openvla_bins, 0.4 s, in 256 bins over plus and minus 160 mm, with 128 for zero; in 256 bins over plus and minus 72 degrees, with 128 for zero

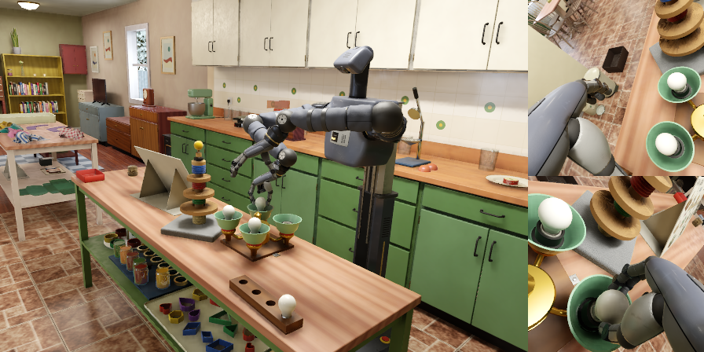R -14 107 1628, -3 97 25, -94 -11 33, 42, tips 14 17 124, 24 73 125, 6 74 125, -10 42 56, -22 42 51. L -33 0 1349, -4 97 25, 99 7 -14, 96, tips 15 22 117, 21 -116 118, 4 -117 119, -12 -117 116, -28 -112 97. Base. Camera 663, 3 -97 -26

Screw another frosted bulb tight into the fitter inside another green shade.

128 128 128 129 102 122 128 127 117 129 129 135 129 128 135 129 128 128 128 128 128 128 128 128 128 128 128 128 255 128 128 128 128 128 128 128 128 128 128 128 128 128 128 128 128 128 128
